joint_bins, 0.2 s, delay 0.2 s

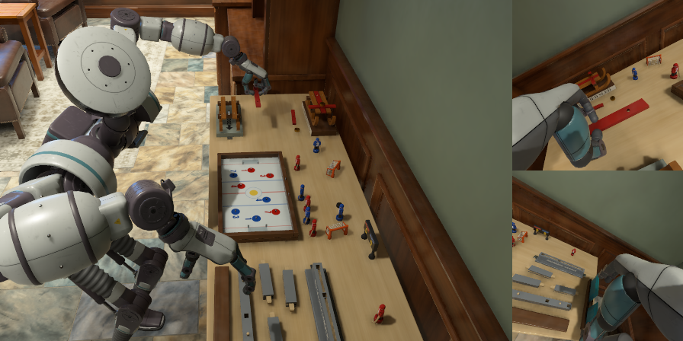R joints 56 111 -3 131 94 -63 42, 543 -400 351, 0 0 -100, 100 0 0, 119, tips 21 -14 152, 30 130 154, 6 130 155. L joints 92 119 -74 104 111 -38 -3, 447 773 158, 3 -11 -99, -97 -26 0, 7, tips 24 -38 133, 27 -75 136, 9 -55 78. Torso joints 347. Base. Camera 711 -965 1127, -12 77 -63, 99 16 2

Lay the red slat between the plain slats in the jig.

127 128 129 128 128 128 128 255 128 128 128 128 128 128 128 128 128 141 141 111 130 138 126 108 0 128 128 128 128 128 128 128 128 128 128 128 128 128
